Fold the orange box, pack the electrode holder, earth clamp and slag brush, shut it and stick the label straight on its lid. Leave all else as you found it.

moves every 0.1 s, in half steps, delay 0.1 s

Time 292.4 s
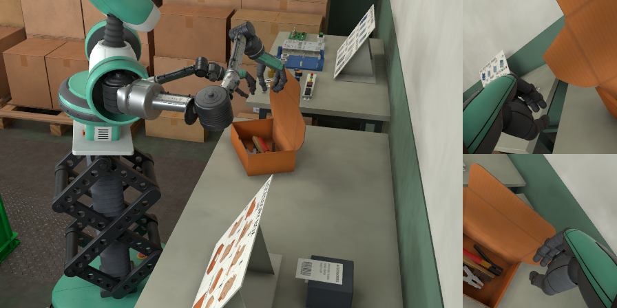C529 R533657672501600500596499527016t515532624i521562625m504562625r488563622l473565609e491641588 L518705753550586504416550480015t515467624i521437625m504437625r488437622l472434609e395704764

R527428586500506500500e517448596 Lt500499500i500501500m500500501
R547452574500504500500e508458582 Lt499505502i500498501m500500501
R566476558500504500500 Lt499510503
R581502539
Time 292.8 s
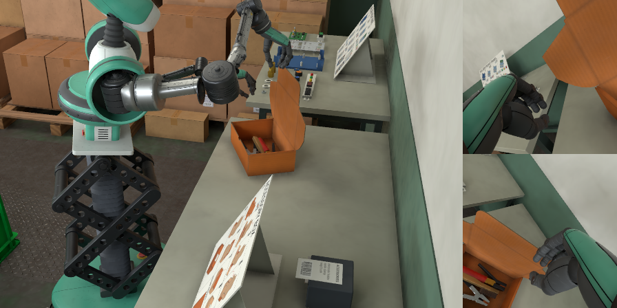C529 R541646687499600500597501524016t515532624i521562625m504562625r488563622l473565609e493632607 L518705753550586503416550480014t515467624i521438625m504437626r488437622l472434609e395704763

R582512525
R554514512
R524508506
hold
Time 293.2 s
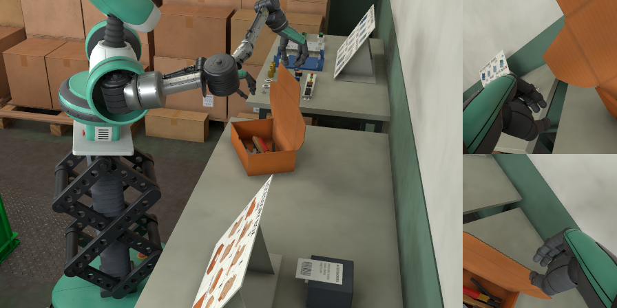C529 R552648690499600500597501523016t515532624i521562625m504562625r488563622l473565609e493632614 L519705753550586503416550480016t515469624i521437625m504438626r488437622l472434609e395704763

hold
hold
hold
R503504502 L502504504
R505504504 L504504505
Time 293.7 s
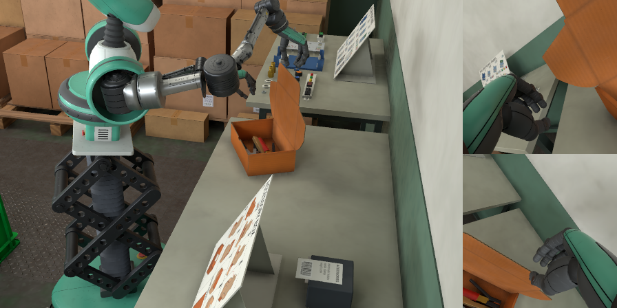C529 R552648690500600500597500523016t515532624i521562625m504562625r488563622l473565609e493632614 L519705753551586503416550480016t515469624i521437625m504438626r488437622l472434609e395704764

hold
hold
hold
R502532504
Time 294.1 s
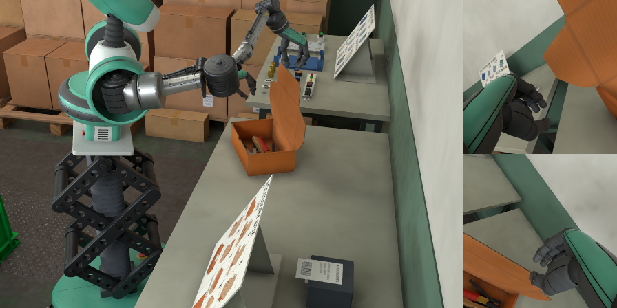C529 R552648690500600500597500523016t515532624i521562625m504562625r488563622l473565609e493633614 L519705753550586503416550480016t515469624i521437625m504438626r488437622l472434609e395704764

R502564504
R504582505499500502500
R506580505e503532482
R504578505500500497500
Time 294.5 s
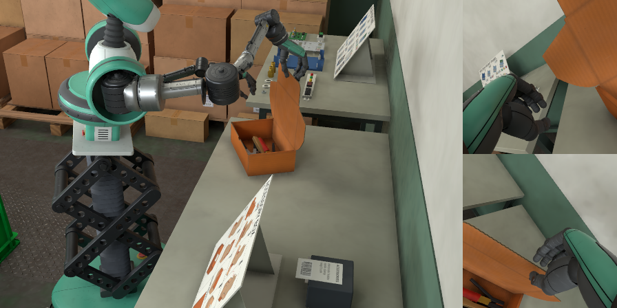C529 R553662691500600500597501523016t515532624i521562625m504562625r488563622l473565609e494639611 L519705753550586503416550480016t515469624i521437625m504438626r488437622l472434609e395704764

R502572504502500491500
R502558501506500472500
R500544500512500451500
R496528499514500435500
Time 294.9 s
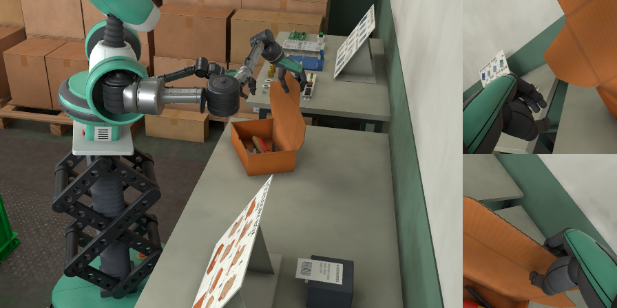C529 R554674691519598504596481523016t515532624i521562625m504562625r488563622l473565609e494647603 L519705753550586503416550480016t515469624i521437625m504438626r488437622l472434609e395704764

R492516501518500428500
R492510501519500423500e488540453
R493514502519500423500e489544469
R498520503519500423500l500499500e489552484
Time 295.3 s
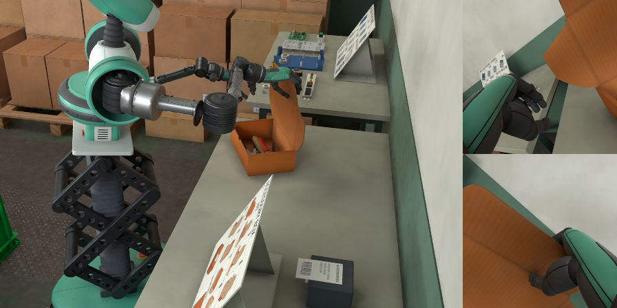C529 R553675691565574515572433517019t515528625i521562625m504562625r488563622l473566609e492655594 L519705753551586503416550480016t515469624i521437625m504438626r488437622l472434609e395704764

R502526504519500423500e489560501
R505530504520500422500t500504500l500499500e491560518
R506532505521500420500e493558535
R509532505519500419500l500498500e493558555
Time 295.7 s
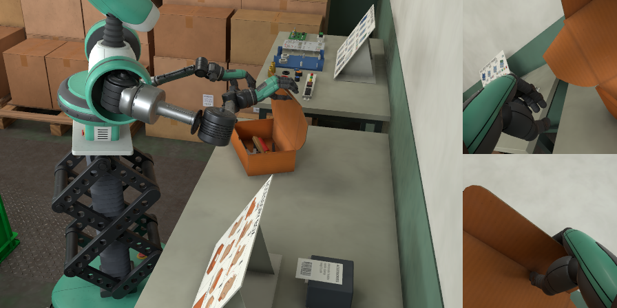C529 R553677691593528523527404507015t515533624i521562625m504562625r488563622l472566609e491666597 L519705753551586503416550480016t515469624i521437625m504438626r488437622l472434609e395704763

R511528506517500425500e492552567
R509518505512500449500t501498501
R505510504507502475500t501497501l500499499
R506504502505502491500t502496501
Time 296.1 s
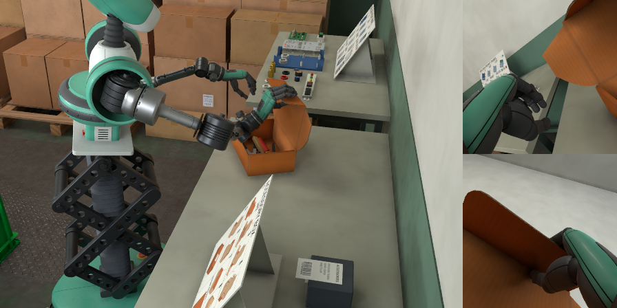C529 R554679692597491524491400499014t514534624i521562625m504562625r488563622l472565609e489673606 L519705753551586503416550480016t515469624i521437625m504438626r488437622l472434609e395704764

hold
Rt502496500
hold
R503502502500500500500t501496500l501499500
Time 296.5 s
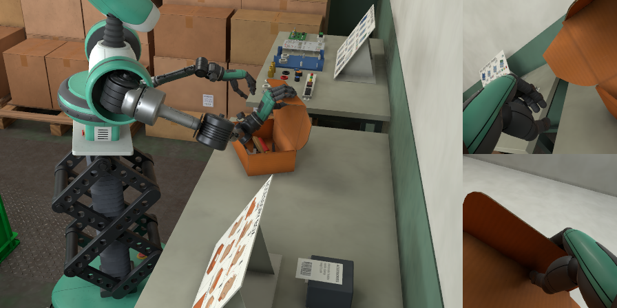C529 R554679692596490524490401498015t516532624i521562625m504562625r488563622l472565608e489674607 L519705753551586503416550480016t515469624i521437625m504438626r488437622l472434609e395704764

hold
Rt500497501l501499501
Rl500500501
Rt499496501i500503500m500503501r500502500l500502501 Lt500501500i500499500m500499500r500499500
Rt499490500i500508500m500508500r500508500l500508500 Lt500507500i500493500m500493500r500493500l500494500
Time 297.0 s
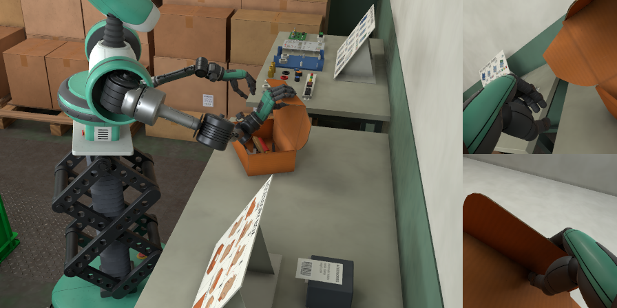C529 R553679692596490526490401498018t516530625i521563626m504563625r488564622l472566610e489673606 L519705753551586503416550480017t515469624i521437625m504437626r488437622l472434609e395704764

Rt499486500i500510500m500510500r500509500l500510500 Lt500510500i500490500m500490500r500490500l500491500
Rt499486500i500507500l500510500
Rt500489500l501507499
Li500499500
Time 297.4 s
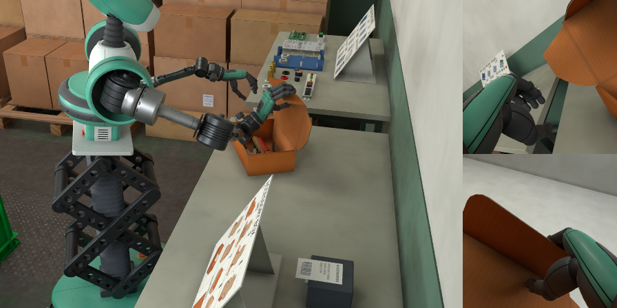C529 R553679692596490526490401498040t515518624i521572626m504572625r488572622l472578609e489673606 L519705753551586503416550480036t515478624i521428625m504428626r488427622l472426609e395704764

R507502500499504502500t500496500
R497494498497506520500l500501500
R485482493491506544500t500507500i500497500m500499500r500494500l499499501
R473470489487504556500t500512499i500495499m500498500l499498501e502462431
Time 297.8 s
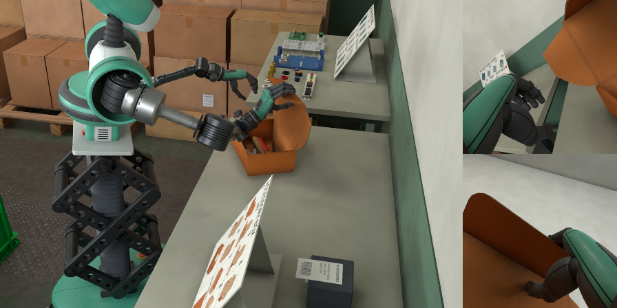C529 R552678691597505523505400501042t515515624i521572626m504573625r488572622l473580609e490671601 L519705753551586503416550480036t515479624i521427625m504428626r488427622l472425609e395704764

R463466489486502557500i500497499r500501500e502458438
R452456491488500551500t500501500i500503500m500501500l500496500e501458450
R446446491489500544500l500496500e501460460
R443438492489500540500l500497500e502458471
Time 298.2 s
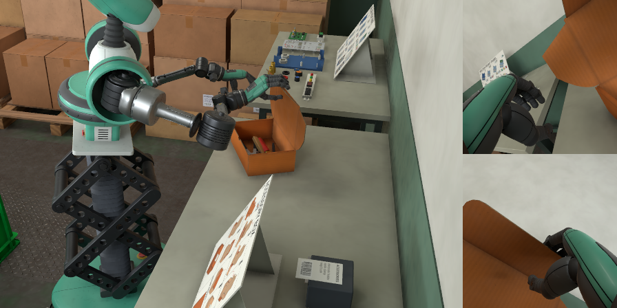C529 R542670688589541521540409509034t515523624i521572625m504572625r488572622l473576609e490663591 L519705753551586503416550480036t515479624i521428625m504428626r488427622l472425609e395704764

R444442487489500540500i500501500l500499500
R470482464493498535500 L509504502500500497500
R502534436495498529500 L520504500500502493500
R526570414497498523500e455502405 L526504500500502490500
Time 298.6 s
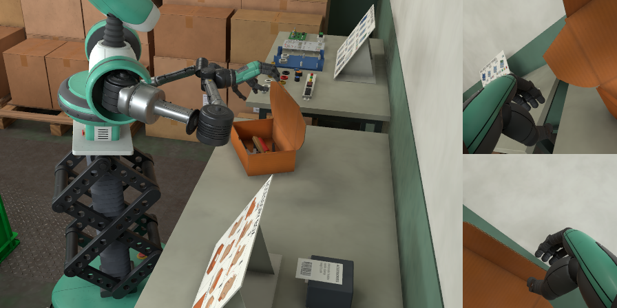C529 R534667680576563519561422515036t515521624i521573625m504573625r488573622l473575609e488659582 L520706753552585503417552480036t515479624i521428625m504428626r488427622l472425609e396704763

R531576410499498522500e447498401 L528504499501502488500
R530576412499498522500e442496408 L527504501501502488500
R527574412497498523500e439494418 L526506502500500490500
R527574412499496522500e436490426 L525504504500500490500
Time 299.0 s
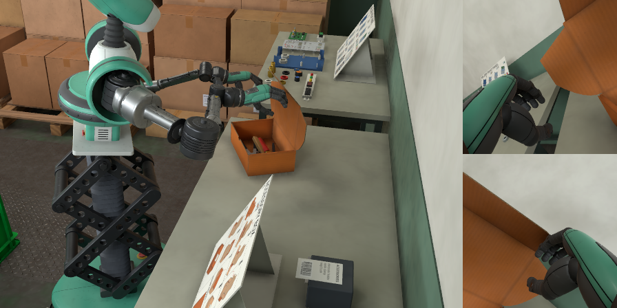C529 R540683661565574519572432517036t515521624i521573625m504573625r488573622l473575609e477658564 L526706753559581503421558481036t515479624i521428625m504427626r488427622l472425609e398706760

R528574411499496522500e437488434 L526506502500502490500
R530574412499498522500e443488446 L526504502501502488500
R533572417500498520500 L527506501500500490500
R548564441504496508500 L527506501500500490500
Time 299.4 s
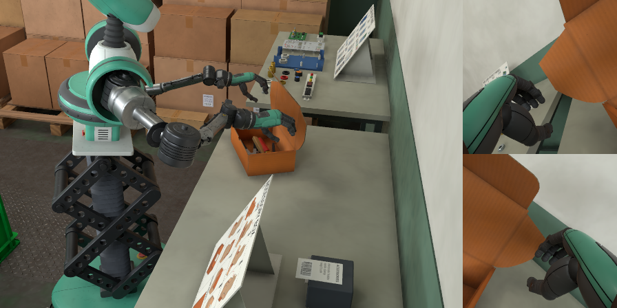C529 R545698643553582520580444519036t515521624i521573625m504573625r488573622l473575609e465656553 L532706753565576503426564482036t515479624i521428625m504427626r488427622l472425609e401708757

R566554470508496493500 L526506502500502490500
R576538506510496477500 L526504502501502488500
R578522530512496469500 L526506502501500488500
R554510532510496475500 L519506502500500493500
